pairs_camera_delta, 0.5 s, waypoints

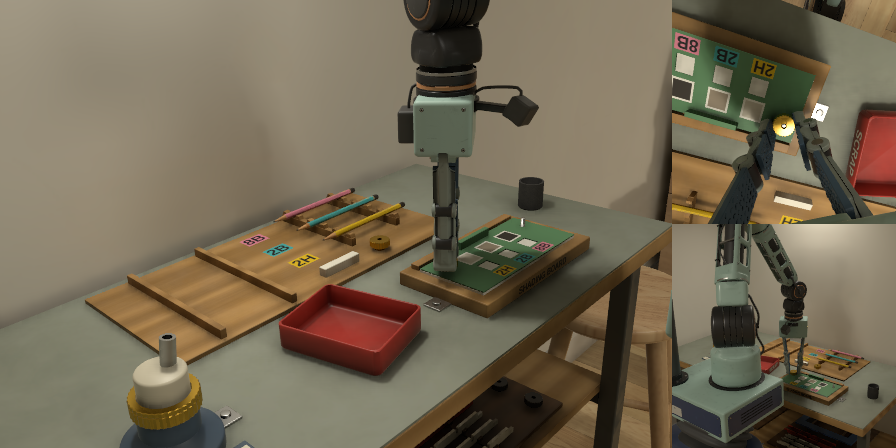R 128 26 804, 6 92 38, -22 38 -90, 25. Base. Camera 396, -6 -92 -39

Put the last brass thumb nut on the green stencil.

position x=+0 y=+0 z=+0 rotation rx=+0.0 ry=+0.1 rz=+0.1 grip=+11 | base forward=+0 left=+0 turn_left=+0.0
